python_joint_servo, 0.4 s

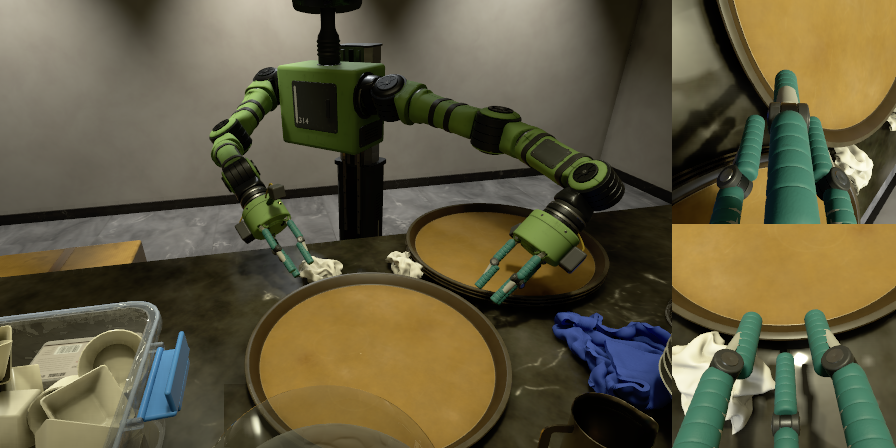R joints 71 -14 -74 46 -95 38 -58, 568 291 911, 23 81 -54, 91 2 42, 34. L joints 57 79 -56 37 130 -80 5, 459 622 915, 57 -42 -71, 58 -42 70, 34. Torso joints 671. Camera 1061 746 1333, -72 -53 -45, -58 82 -3
right.servo_j([1.235, -0.244, -1.285, 0.809, -1.653, 0.663, -1.008])
right.gripper.move(0.034)
left.servo_j([0.996, 1.378, -0.971, 0.647, 2.262, -1.399, 0.086])
left.gripper.move(0.034)
torso.move(0.671)

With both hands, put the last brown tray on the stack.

right.servo_j([1.231, -0.248, -1.287, 0.801, -1.654, 0.657, -1.014])
left.servo_j([0.990, 1.374, -0.970, 0.642, 2.266, -1.394, 0.080])
